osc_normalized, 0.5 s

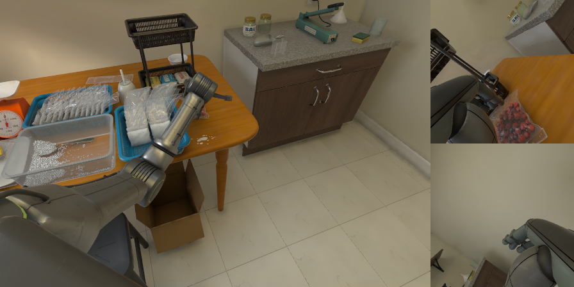R 664 -513 169, 81 58 5, 58 -81 4, 114, tips 18 -13 147, 25 124 148, 5 125 149, -15 125 145, -33 123 122. L 808 428 70, 14 31 -94, -87 -41 -27, 101, tips 18 4 148, 25 -113 152, 5 -116 149, -15 -116 145, -33 -119 124. Camera 129 33 622, 64 30 -71, 42 -91 0

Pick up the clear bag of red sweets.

[0.000, 0.000, 0.000, 0.000, 0.000, 0.000, -1.00, 0.000, 0.000, 0.000, 0.000, 0.000, 0.000, 0.000, 0.000, 0.000, 0.000, 0.000, 0.000, 0.000, 0.000, 0.000, 0.014, 0.009, -0.110, 0.000, 0.000, 0.000, -0.63, 0.001, -0.042, 0.000, -0.002, -0.028, 0.001, 0.001, 0.051, 0.000, 0.001, 0.050, 0.000, 0.006, 0.056, 0.021]
